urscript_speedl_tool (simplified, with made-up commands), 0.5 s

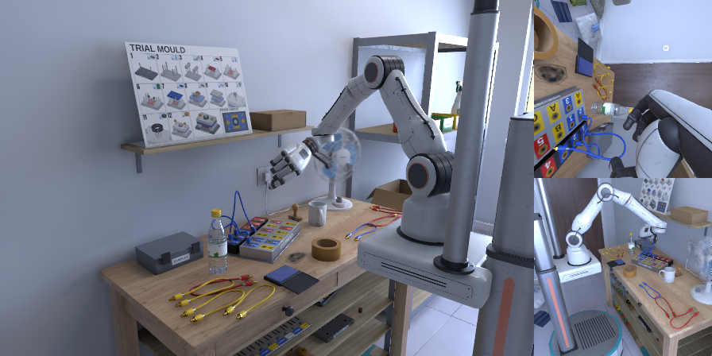R 20 402 1451, -77 63 7, -12 -5 -99, 37, tips 21 26 165, 21 107 167, 9 62 105, -14 57 94, -30 56 84. Base. Camera 641, 0 25 97, 100 0 0

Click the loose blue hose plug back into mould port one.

speedl(in_tool([0.052, -0.010, 0.094, -0.07, 0.21, -0.29]), a=5)
rq_move(220)
set_thumb([0.005, 0.026, -0.023])
set_index([0.005, -0.027, -0.022])
set_middle([0.000, 0.000, 0.000])
set_ring([0.000, 0.000, 0.000])
set_little([0.000, 0.000, 0.000])
set_base([0.000, 0.000, 0.000])
